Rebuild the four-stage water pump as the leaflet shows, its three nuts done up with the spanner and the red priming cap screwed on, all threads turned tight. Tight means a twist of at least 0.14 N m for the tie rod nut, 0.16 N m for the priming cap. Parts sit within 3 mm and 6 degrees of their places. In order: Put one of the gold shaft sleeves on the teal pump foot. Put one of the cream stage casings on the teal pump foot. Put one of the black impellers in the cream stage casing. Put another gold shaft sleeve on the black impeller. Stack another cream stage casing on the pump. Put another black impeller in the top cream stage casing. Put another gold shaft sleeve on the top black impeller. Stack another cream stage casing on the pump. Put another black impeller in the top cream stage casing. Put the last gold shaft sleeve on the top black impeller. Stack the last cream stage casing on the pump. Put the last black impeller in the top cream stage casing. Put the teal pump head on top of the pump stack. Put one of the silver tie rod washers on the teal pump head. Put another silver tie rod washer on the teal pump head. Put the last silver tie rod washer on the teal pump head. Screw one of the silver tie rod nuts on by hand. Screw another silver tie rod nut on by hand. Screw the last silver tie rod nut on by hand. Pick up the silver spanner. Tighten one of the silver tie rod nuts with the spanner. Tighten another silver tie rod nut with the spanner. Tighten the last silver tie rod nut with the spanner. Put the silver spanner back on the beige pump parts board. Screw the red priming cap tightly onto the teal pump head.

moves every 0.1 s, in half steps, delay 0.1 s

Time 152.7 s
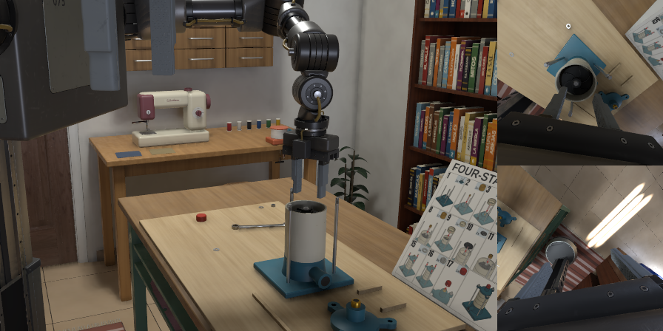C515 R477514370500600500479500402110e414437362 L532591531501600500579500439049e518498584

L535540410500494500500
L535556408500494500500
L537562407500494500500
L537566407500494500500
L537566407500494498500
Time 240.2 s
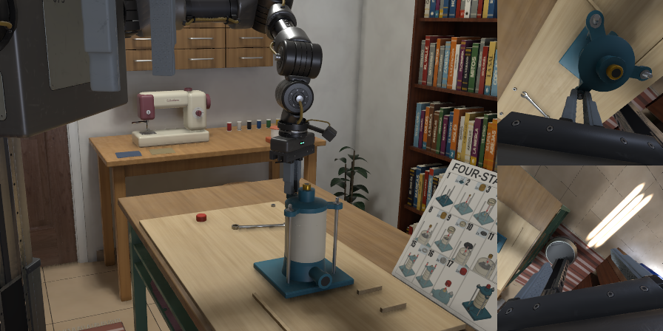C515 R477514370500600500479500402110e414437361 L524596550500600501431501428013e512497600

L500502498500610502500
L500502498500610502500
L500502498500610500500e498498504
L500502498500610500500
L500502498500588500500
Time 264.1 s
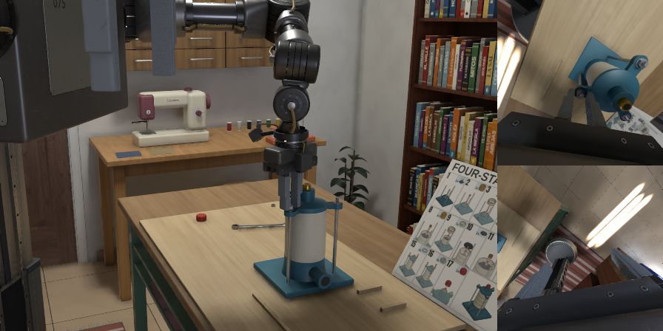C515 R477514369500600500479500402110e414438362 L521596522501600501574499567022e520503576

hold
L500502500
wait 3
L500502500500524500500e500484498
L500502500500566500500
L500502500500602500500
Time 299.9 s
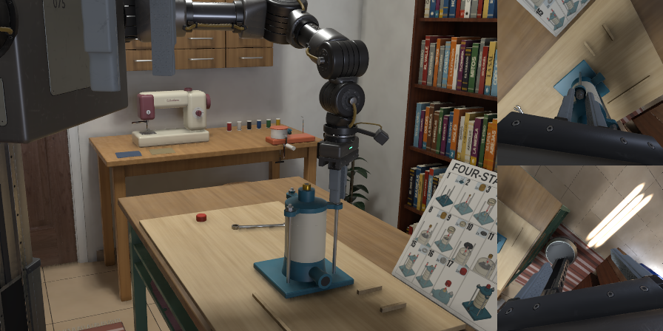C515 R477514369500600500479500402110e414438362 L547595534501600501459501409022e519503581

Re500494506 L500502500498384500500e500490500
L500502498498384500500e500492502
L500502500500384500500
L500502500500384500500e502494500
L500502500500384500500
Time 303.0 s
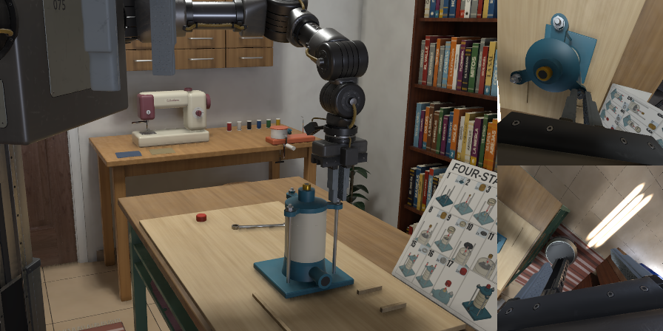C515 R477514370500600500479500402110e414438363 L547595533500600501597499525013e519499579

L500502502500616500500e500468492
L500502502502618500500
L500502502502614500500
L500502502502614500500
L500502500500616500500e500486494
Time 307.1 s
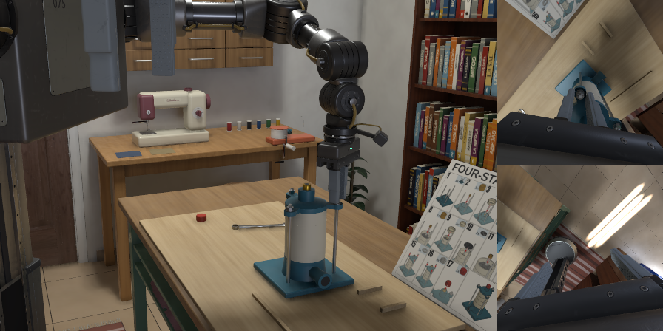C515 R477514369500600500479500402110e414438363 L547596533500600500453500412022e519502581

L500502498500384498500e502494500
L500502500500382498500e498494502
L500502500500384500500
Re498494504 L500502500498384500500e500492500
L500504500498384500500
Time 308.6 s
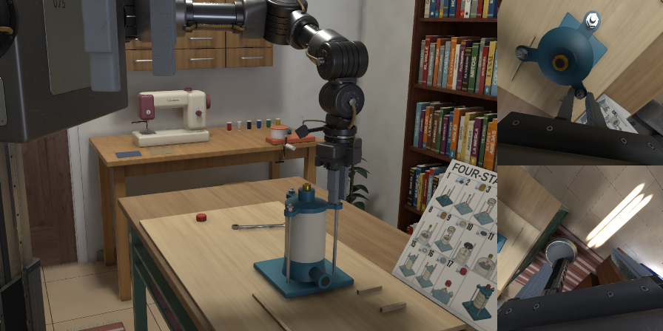C515 R477514369500600500479500402110e414438363 L547595533501600500550500587022e519503581

hold
L500502500500498500500
hold
hold
L500502500500502500489
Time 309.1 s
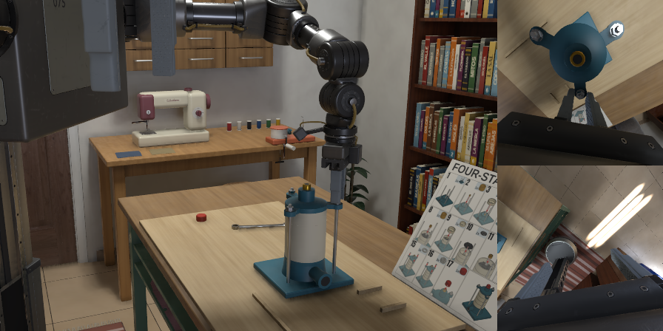C515 R477514369500600500479500402110e414438362 L547595533501600501538499593022e519503581

hold
L500502500500500500500
hold
hold
hold
L500502500500508500500
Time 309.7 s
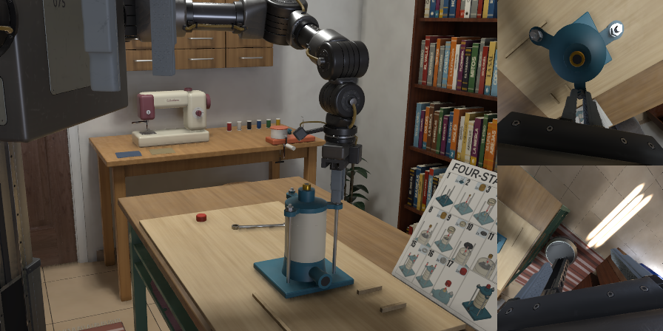C515 R477514369500600500479500402110e414438362 L547596534501600501538499592013e519503581

L500502500500544500500
L500502500500586500500
L500502500502612500500
L500502500502616500500e502466492
L500502500502616500500
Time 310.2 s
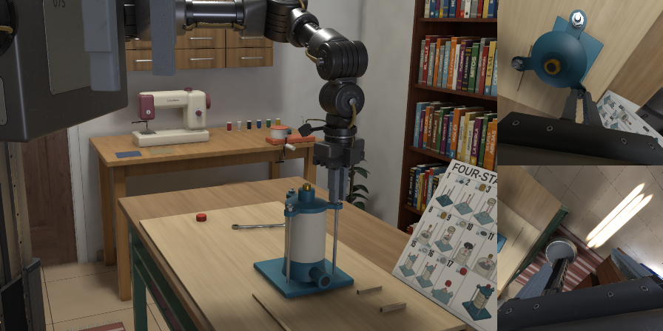C515 R477514370500600500479500402110e414438362 L547596534501600501583499556013e519501580

L500502500500618502500
L500502500502618502500
L500502500502618500500e500466490
L500502500500616500500
L500502500500616500500
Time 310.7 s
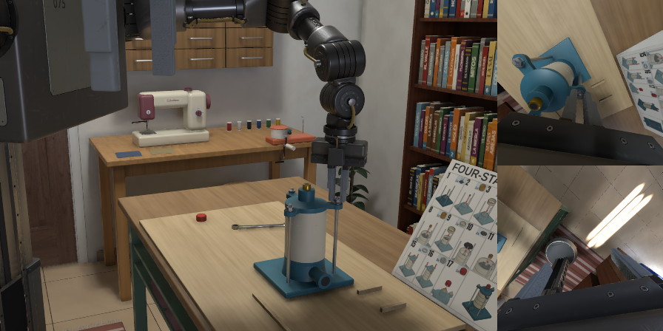C515 R477514370500600500479500402110e414438363 L547596533501600501591500459013e520495577

L500502500500616500500e500490496
L500502500502616500500e500498500
L500502500500618500500
L500502500500616500500e498492504
L500502500500616500500e498492504
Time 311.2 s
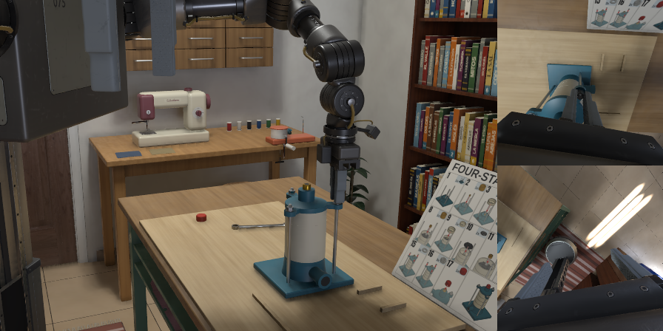C515 R477514370500600500479500402110e414438363 L547596533501600500504500400013e520493576

L500502500502618500500e498498506
L500502500502616500500
L500502500500616500500e500498500
L500502500500616502500
L500502500500618502500e500500502
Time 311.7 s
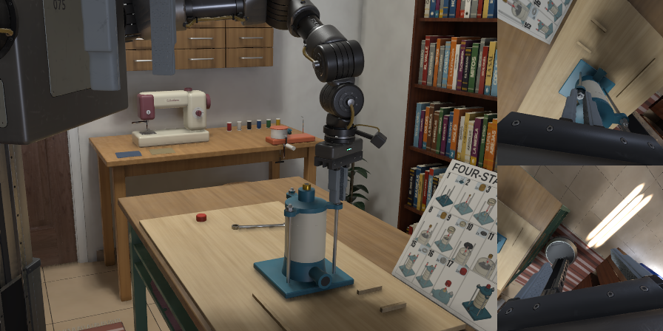C515 R477514369500600500479500402110e414438363 L547596533501600500424501435013e520493576

L500502500502618500500
L500502500500616500500e498490504
L500502500500616500500e498492504
L500502500500616500500
L500502500500618500500
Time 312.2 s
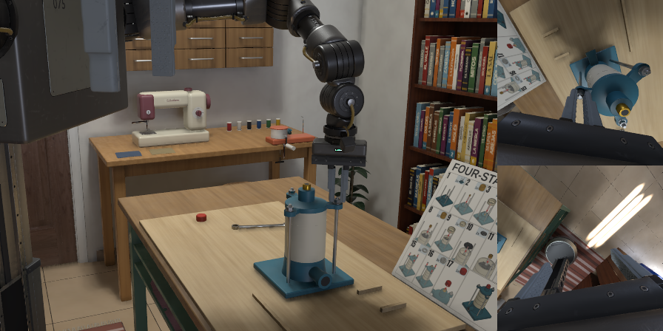C515 R477514369500600500479500402110e414438363 L547596533501600500405501530013e520493576

L500502500502608500500
L500502500502572500500
hold
L500502500500506502500
hold
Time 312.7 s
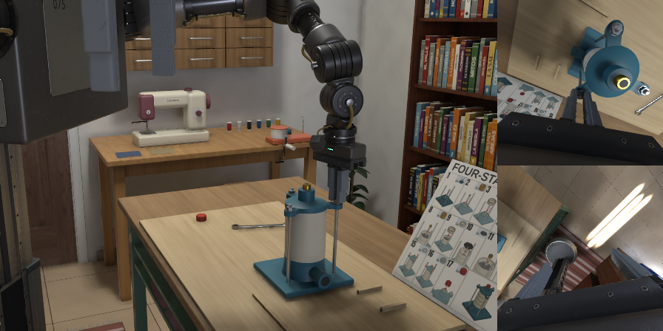C515 R477514369500600500479500402110e414438363 L547596533501600501440500580013e520490574

hold
hold
L500502500500500500510
hold
hold
hold
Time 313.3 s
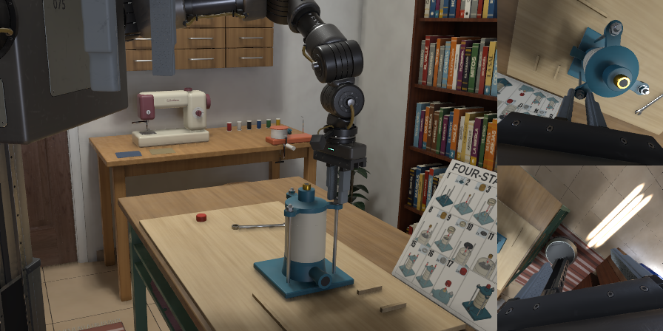C515 R477514369500600500479500402110e414438363 L547596533500600500441500580023e520490574

L498502500500476500500
L498502500500432498500
L500504500500398498500
L500502502500386500500
L500502502498384500500
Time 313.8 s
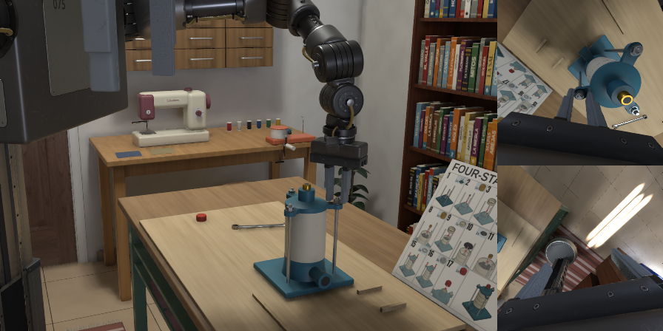C515 R477514369500600500479500402110e414438363 L547596533501600501406500534023e520494576

L500502500498384500500
L500502500500384498500
L500502500500384498500
L500502500500386500500e500510510
L500502500498384500500
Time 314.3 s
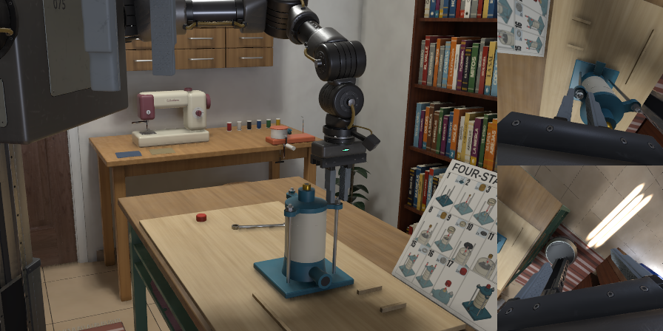C515 R477514369500600500479500402110e414438363 L547596534501600501421501439023e519500580

L500502500500382500500
L500504500500382500500
L500502500500384500500e500506504
Re498498504 L500502500500384498500e500492502
L500502500500384498500
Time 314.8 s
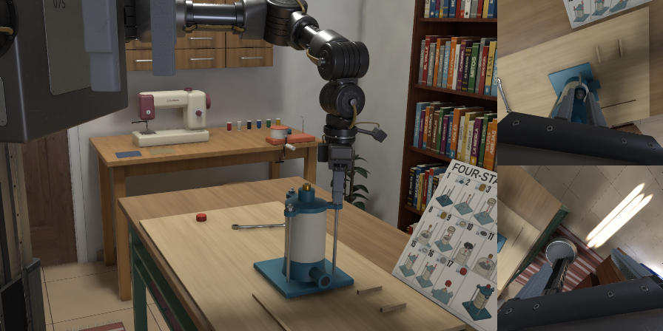C515 R477514370500600500479500402110e414438363 L547596534500600501500501400023e519503581

Re498494502 L500502498500384498500e500492500
L500504500498382500500
L500502500498384500500e500490502
Re500494506 L500502502498384500500e500490500
L500502500500386500500
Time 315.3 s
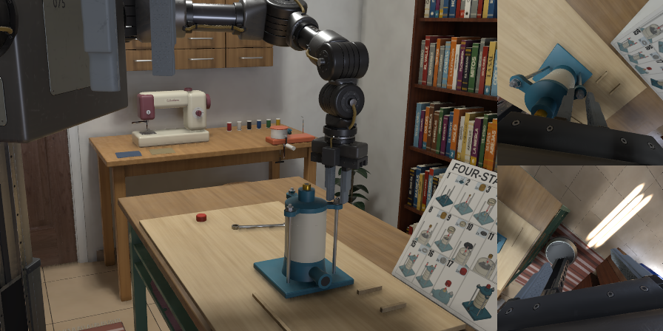C515 R477514369500600500479500402110e414438362 L547596534501600500584500446023e519504581

L500502500500382500500e502492498
L500502500500382500500
L500502500500382500500e502488498
Re498496506 L498504500498384500500e500492502
L500500500500386498500
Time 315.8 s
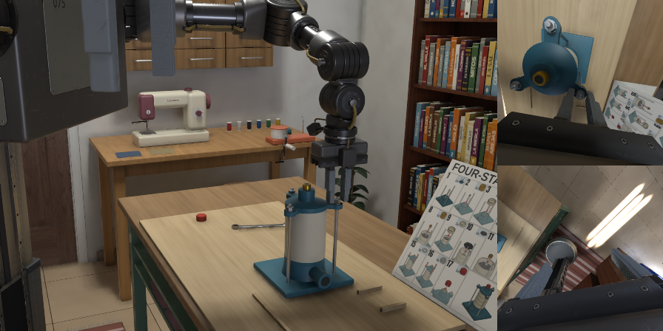C515 R477514369500600500479500402110e414438363 L547596534500600501590499543023e519504581

Re498494504 L500500500500384500500e500492502
L500502500500408500500
L500502500500450500500
hold
hold
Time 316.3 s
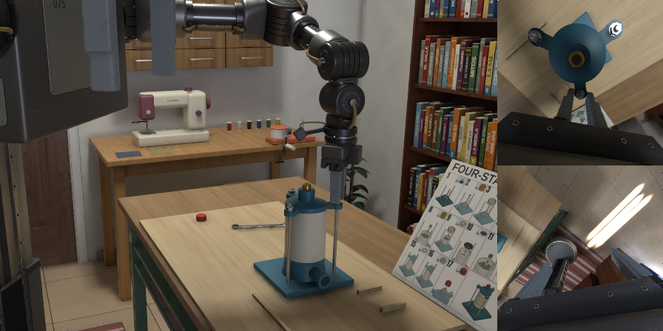C515 R477514369500600500479500402110e414438363 L547596533500600501539499592023e519503581

hold
L500502502500500500488
hold
hold
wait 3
L500502500500524500500
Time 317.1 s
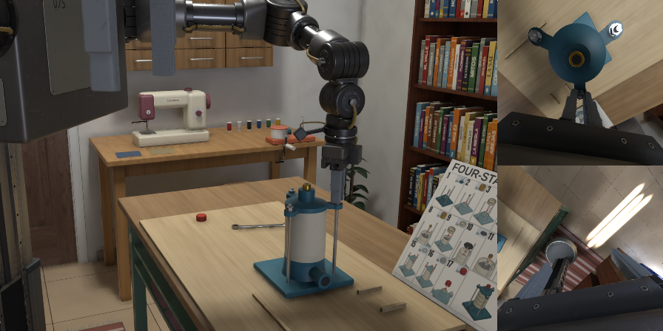C515 R477514369500600500479500402110e414438363 L547596534500600501539499592013e519504581

L500502500500568500500e502476498
L500502500500602500500
L500502500500616500500
L500502500500616500500
L500502500502616500500e502468492
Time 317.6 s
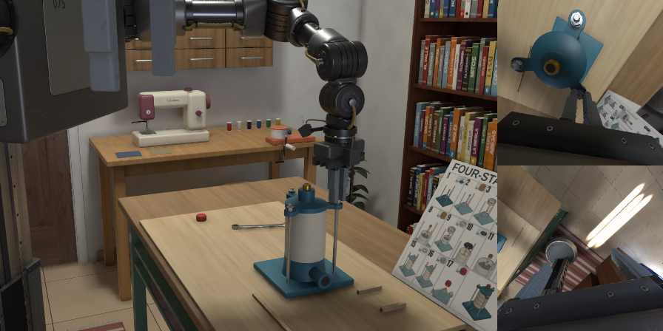C515 R477514370500600500479500402110e414438363 L547596534501600500584499554013e519500580

Re500498500 L500502500502616500500
L500504500502618500500
L500502500502616500500e500470488
L498502500502616502500
L498502500500616502500e500486494
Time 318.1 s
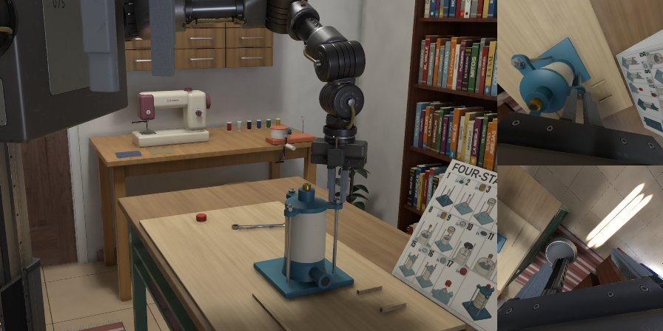C515 R477514369500600500479500402110e414438362 L547596534501600501591499459013e520495577

L498502500500618502500
L498502500500618500500e498494506
L498502500500616500500
L498502500500614500500e498496506
L498502500502616500500
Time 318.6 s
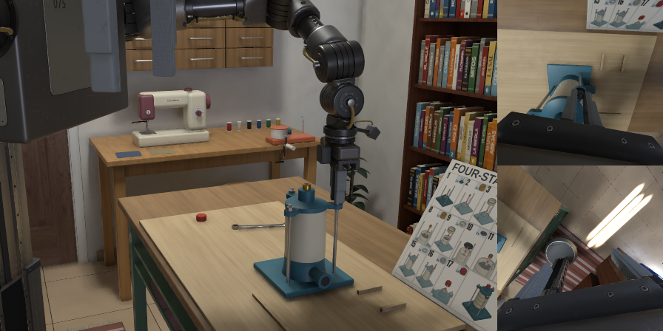C515 R477514369500600500479500402110e414438362 L547596533501600500513500401013e520493576

L498502500502616500500e500500500
L498502500502616502500
L498502500500616502500e498500508
L498502500500616502500
L498502500500614502500e500502504
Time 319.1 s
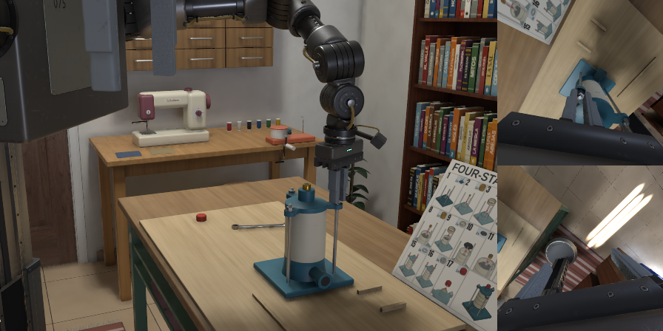C515 R477514369500600500479500402110e414438362 L547596533501600501423501436013e520493576

L500502500500616502500
L500502500500616500500e498498508
L500502500500616500500
L500502500500616500500
L500504500502616502500
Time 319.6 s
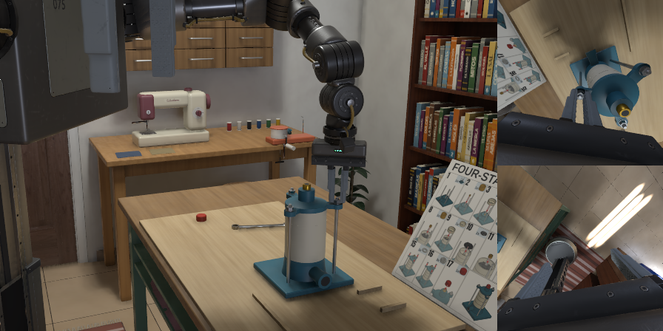C515 R477514369500600500479501402110e414439363 L547596533501600500405501530013e520494577

L500502500502592500500
L500502500500550500500
hold
hold
L500502500500500500500
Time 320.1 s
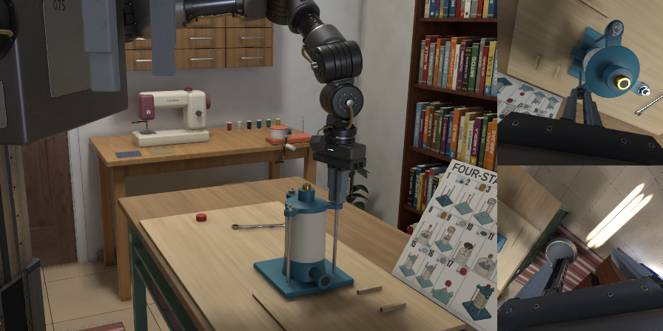C515 R477514370500600500479500402110e414439363 L547596533501600500440500580013e520490575

hold
L500502500500500500509
hold
hold
hold
L500502502500492500500
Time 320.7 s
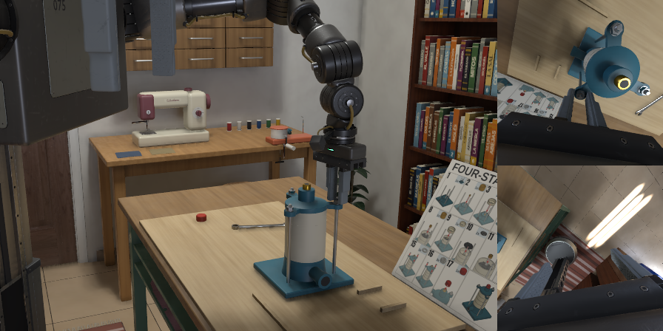C515 R477514369500600500479500402110e414439363 L547596533501600500440500580022e520490574

L500502502500456500500
L500502500500414500500
L498504500500390500500
L500502500500382500500
L500502500500382500500
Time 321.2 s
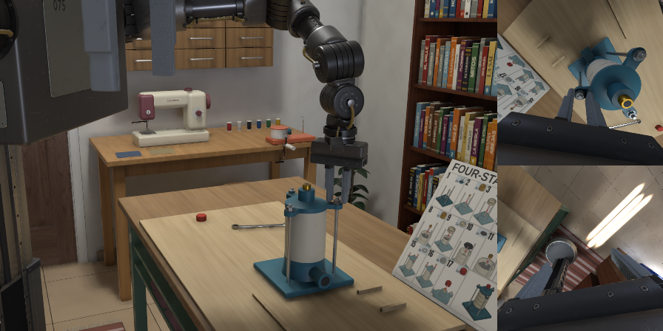C515 R477514369500600500479500402110e414439363 L547596534500600501403500524022e520495577

L500502500498382498500
L500504500500386498500e500512514
L500502500500386498500
L500502500500384500500
L500504500498384500500
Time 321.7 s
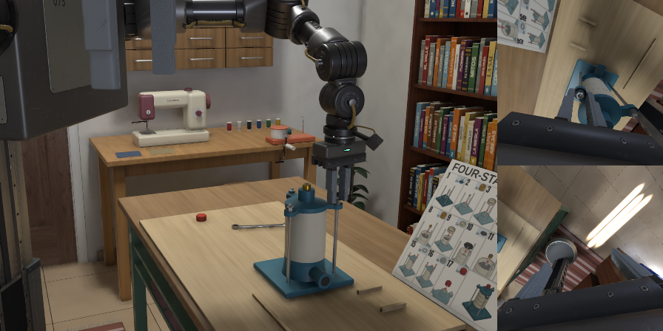C515 R477514369500600500479500402110e414438362 L547596534500600501428501430022e519500580

L502502500498384498500
Re498496506 L500502500500384500500e498510506
L498502500500384500500e502498500
L500502500500386500500e502490498
L500502500500386500500
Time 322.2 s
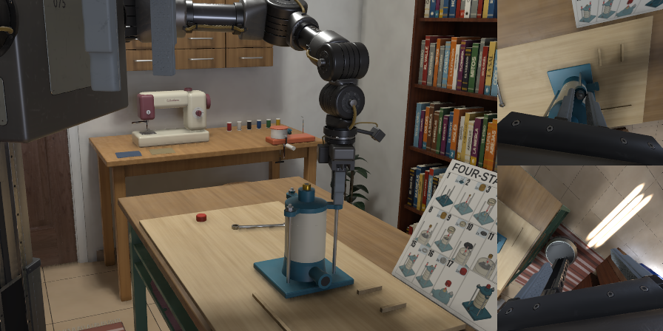C515 R477514370500600500479500402110e414438362 L547596534500600501520500402022e519503581

Re500496504 L500502498500384500500e500492500
L500502500500384498500
L500502500500382498500e502486498
L500502500498382500500
L500502500498384500500e500490502
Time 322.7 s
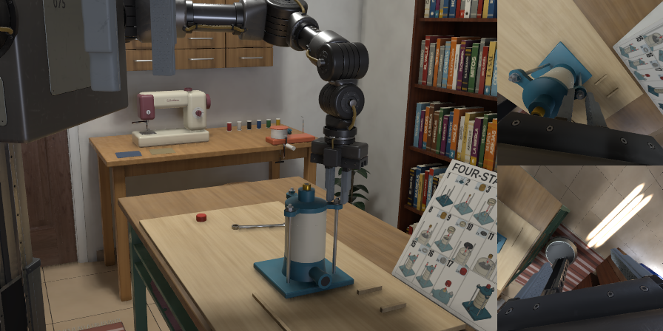C515 R477514370500600500479500402110e414438362 L547596533501600501593499464022e519503581

Re498498504 L498502500500384500500e500492502
L500502500500382500500
L500502500500382500500e500494500
L500504502500384500500
Re498496504 L500500500500384498500e500486500
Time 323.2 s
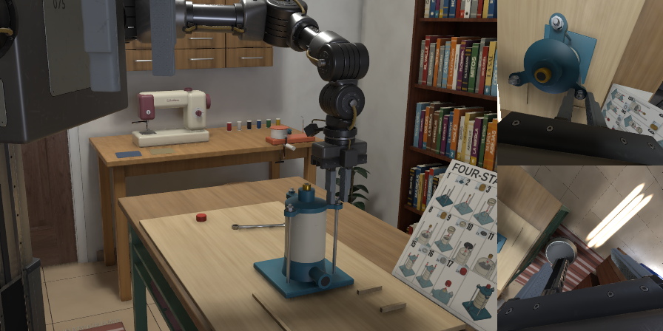C515 R477514370500600500479500402110e414439362 L547596534500600501580499561022e519504581

Re498492502 L500502500498392498500e500486502
L500502500498428500500
L500502500500470500500
hold
L500502500500500500500
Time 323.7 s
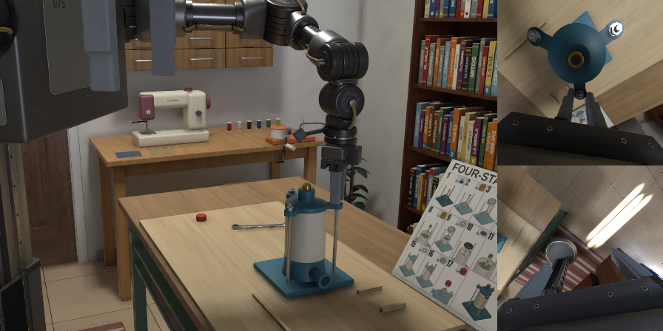C515 R477514369500600500479500402110e414438362 L547596534501600501539499592022e519503581

L500502500
L500502500500500500489
hold
hold
hold
